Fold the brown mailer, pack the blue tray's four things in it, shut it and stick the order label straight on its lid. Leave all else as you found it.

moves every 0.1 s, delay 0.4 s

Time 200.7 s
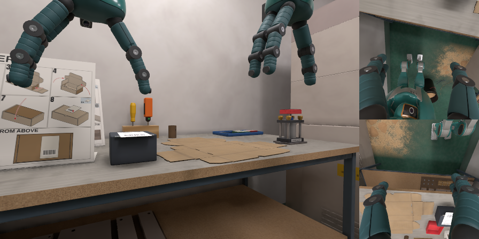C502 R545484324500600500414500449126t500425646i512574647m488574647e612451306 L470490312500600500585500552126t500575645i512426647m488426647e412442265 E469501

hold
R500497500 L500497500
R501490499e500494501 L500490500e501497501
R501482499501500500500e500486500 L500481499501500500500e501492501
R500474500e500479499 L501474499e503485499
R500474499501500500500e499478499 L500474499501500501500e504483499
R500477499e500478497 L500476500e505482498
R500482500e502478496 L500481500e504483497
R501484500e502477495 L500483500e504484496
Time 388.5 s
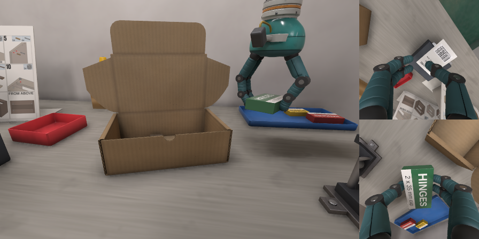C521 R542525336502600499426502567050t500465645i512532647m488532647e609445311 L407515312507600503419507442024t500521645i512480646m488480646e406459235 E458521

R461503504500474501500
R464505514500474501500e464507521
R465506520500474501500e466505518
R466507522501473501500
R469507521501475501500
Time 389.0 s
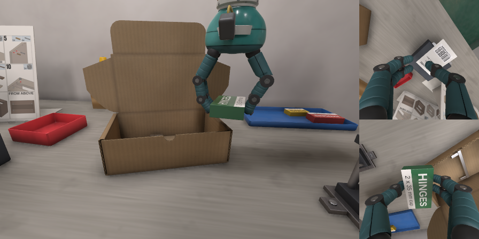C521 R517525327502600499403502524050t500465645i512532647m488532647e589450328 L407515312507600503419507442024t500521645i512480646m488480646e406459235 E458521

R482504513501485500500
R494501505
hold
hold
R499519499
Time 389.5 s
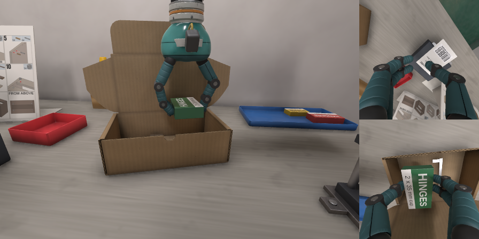C521 R501528337501600499401501483050t500465645i512532647m488532647e575453335 L407515312507600503419507442024t500521645i512480646m488480646e406459235 E458521

R498538499500500501500
R499545499
R500540499
R500529499e493510503
R500517499
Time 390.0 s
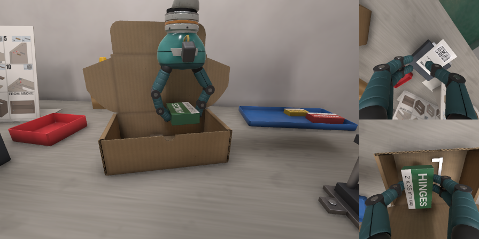C521 R501534337502600500402501481050t500465645i512532647m488532647e573455336 L407515312507600503419507442024t500521645i512480646m488480646e405459235 E458521

R499507500
R500502500
hold
hold
R500500500499500500500t500505499i500497499m500497499
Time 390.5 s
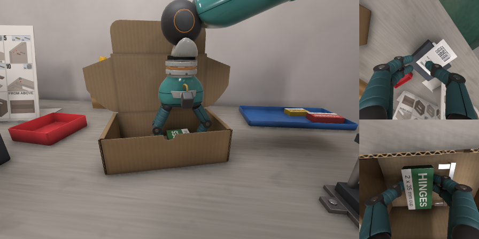C521 R500550336501600500402501481050t500465645i512532647m488532647e569462338 L407515312507600503419507442024t500521645i512480646m488480646e405459235 E458521

Rt500499500i500500501m500499500
Rt500499500i500502500m500502500
Rt500497500i500503500m500503500
Rm500503500
hold
Rt500501500i500502500m500502500
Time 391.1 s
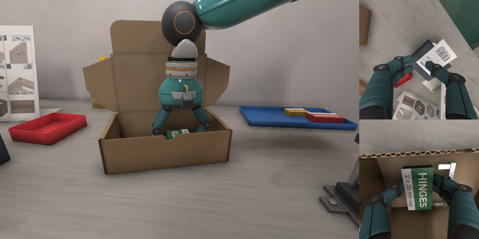C521 R500550336500600499402500481051t500464645i512532647m488532646e569462338 L407515312507600503419507442024t500521645i512480646m488480646e405459235 E458521

Rt500501500
R500488500
R500466501
R504451501500502500500i500501500m500501500
R511450500500506499500
R524462501500512499500
R540477502500519500500
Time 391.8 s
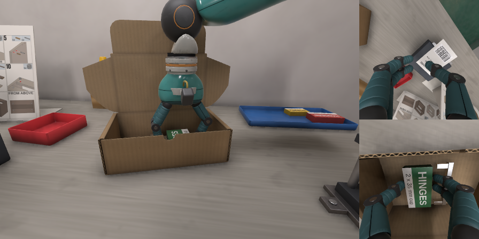C521 R500546336501600499402500481057t500462645i512536647m488536647e570462338 L407515312507600503419507442024t500521645i512480646m488480646e405459235 E458521

R550488502500524500500
R554491503500526500500
R553493506500525500500
R552495510499523499500
R551498514499522499500
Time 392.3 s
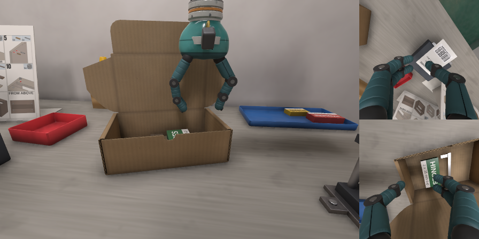C521 R513526337500600500400501503058t500462645i512537647m488537646e583452332 L407515312507600503419507442024t500521645i512480646m488480646e405459235 E458521

R550502519499521499500
R549505523499518499500
R546507526500516500500e514498483
R545508527500516500500e511500487
R545508528500516499500e506500492
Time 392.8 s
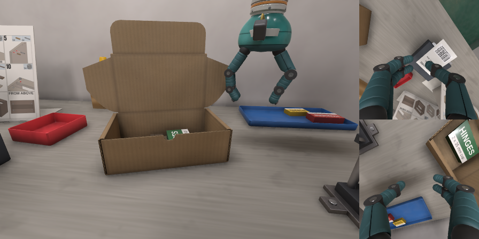C521 R542523343501600499412501547058t500462645i512537647m488537646e606446314 L407515312507600503419507442024t500521645i512480646m488480646e405459235 E458521

R546509528499515499500
R545508528500515499500
R545508528500517499500
R545508527500520499500
R544507526500522499500
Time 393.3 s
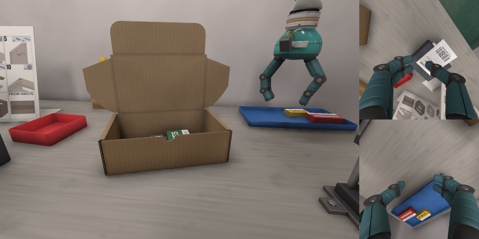C521 R570528358500600497432503574058t500462645i512537647m488537646e613444305 L407516312507600503419507442024t500521645i512480646m488480646e405459235 E458521

R541505524501524499500
R538503522501525499500
R534502519501526499500
R531502517501526499500
R530501516502526499500
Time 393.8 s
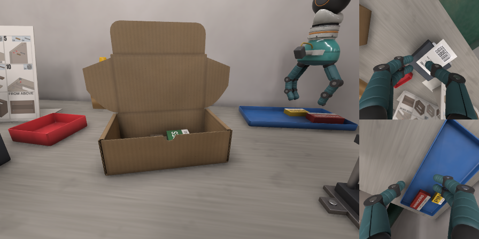C521 R594532373501600496465504594058t500462645i512537647m488537646e611445308 L407515312507600503419507442024t500521645i512480646m488480646e405459235 E458521

R523501512502519499500
R511500506501509499500
hold
hold
hold
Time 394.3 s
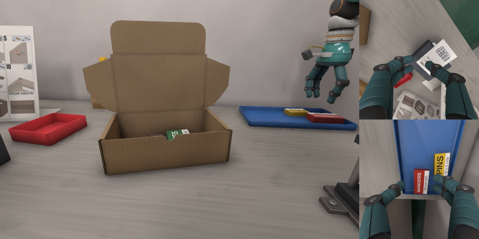C521 R610533382501600498510502599058t500462645i512537647m488537646e608448313 L407515312507600503419507442024t500521645i512480646m488480646e405459235 E458521

R506511499t500502500i500499500m500499500
R513522498t500507499i500495499m500495499
R516526497t500502500i500498500m500498500
R514525497t500507499i500494499m500494499
R509521499t500499500i500500501m500500501
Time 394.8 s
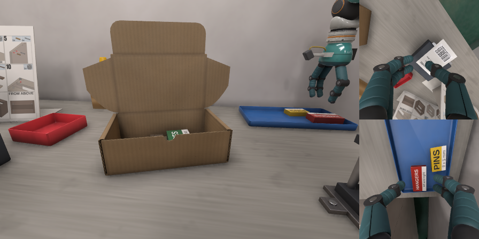C521 R611533382501600499512501599058t500462645i512537647m488537646e608448313 L407515312507600503419507442024t500521645i512480646m488480646e406459235 E458521

R503517499
R500514500t500497501
R500513500i500501500
R500509500
hold
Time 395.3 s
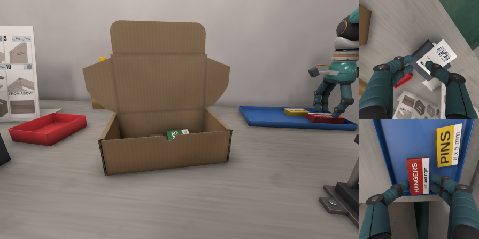C521 R617546381501600498512502599048t500467645i512533647m488533646e606451317 L407515312507600503419507442024t500521645i512480646m488480646e405459235 E458521

R500502499499500500500
hold
hold
Rt500504500i500496500m500495500
Rt500505500i500495500
Rt500505500m500495500
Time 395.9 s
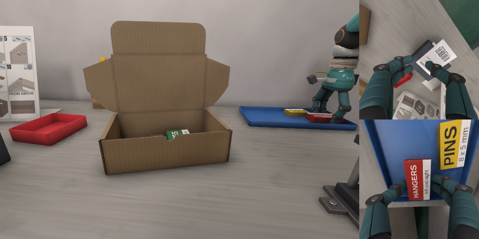C521 R617550381501600499512501599052t500465646i512534647m488534647e604453319 L407515312507600503419507442024t500521645i512480646m488480646e406459235 E458521

R499502499t500505500i500495500m500495500
Rt500506500i500495500m500495500
Rt500501500i500495500m500495500
Rt500502499i500498499m500498499
Rt500506498i500496499m500495499
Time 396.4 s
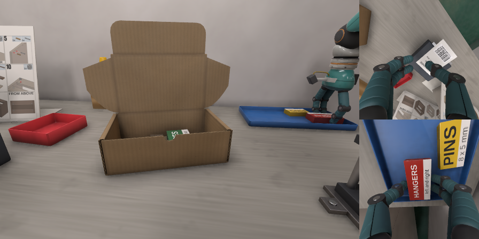C521 R618550381501600499512501599045t500469646i512531647m488531647e604453319 L407515312507600503419507442024t500521645i512480646m488480646e406459235 E458521

Rt500510497i500494498m500494498
Rm500493499
Ri500493499
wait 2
R499485499m500492499
R497471498499499501500
R484470493500493500500
R469478485500487500500
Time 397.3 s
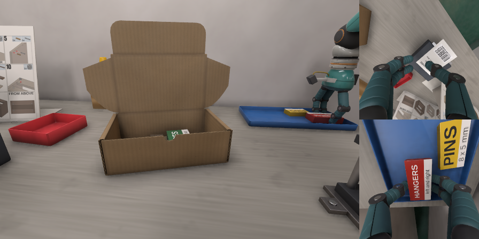C521 R617550381501600499512501599041t500472645i512530646m488530646e604453319 L407515312507600503419507442024t500521645i512480646m488480646e406459235 E458521

R459487480499483500500e514490480
R454493478499481501500
R451496478499480501500
R453496476499479500500
R453495476499480501500
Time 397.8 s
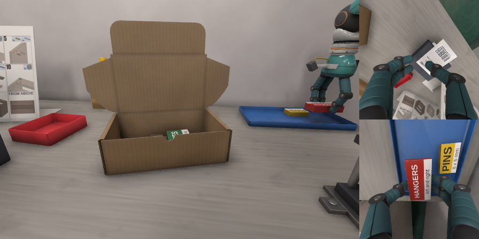C521 R608539377501600498499502600040t500472645i512529646m488529647e611446309 L407515312507600503419507442024t500521645i512480646m488480646e406459235 E458521

R453494476499481501500
R453492475500481501500
R454491474500481501500
R454490474500482501500
R455489474499483500500
